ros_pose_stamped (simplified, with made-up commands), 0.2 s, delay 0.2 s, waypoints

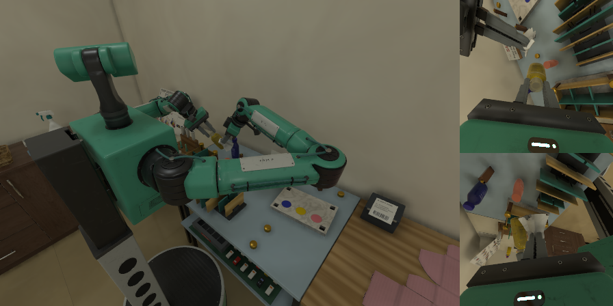R 437 -61 284, -18 53 -83, -86 -50 -13, 3. L 436 33 293, 47 -33 -82, -64 52 -58, 28. Base. Camera -124 -667 772, 58 59 -56, 69 -72 -6
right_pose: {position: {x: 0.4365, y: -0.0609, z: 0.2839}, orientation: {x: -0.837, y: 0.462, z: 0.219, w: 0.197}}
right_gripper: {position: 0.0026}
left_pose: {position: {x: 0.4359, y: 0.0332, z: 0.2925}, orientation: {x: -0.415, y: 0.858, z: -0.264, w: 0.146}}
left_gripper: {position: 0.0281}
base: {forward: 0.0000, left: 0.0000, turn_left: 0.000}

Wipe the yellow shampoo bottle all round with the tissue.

right_pose: {position: {x: 0.4625, y: -0.0156, z: 0.2839}, orientation: {x: -0.776, y: 0.530, z: 0.166, w: 0.297}}
right_gripper: {position: 0.0028}
left_pose: {position: {x: 0.4360, y: 0.0333, z: 0.2926}, orientation: {x: -0.415, y: 0.858, z: -0.266, w: 0.147}}
left_gripper: {position: 0.0000}
base: {forward: 0.0000, left: 0.0001, turn_left: -0.001}
